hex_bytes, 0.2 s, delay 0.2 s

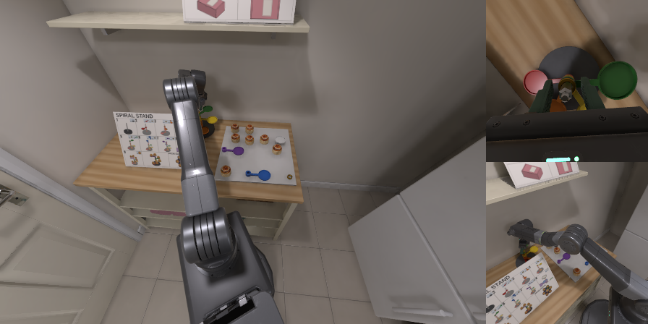R -290 576 907, -28 94 20, 59 0 81, 43. Base. Head -24 50. Camera 1578, 0 77 64, 100 0 0

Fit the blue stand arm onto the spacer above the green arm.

64E7AE6E188F7FE6769CC800800800800800
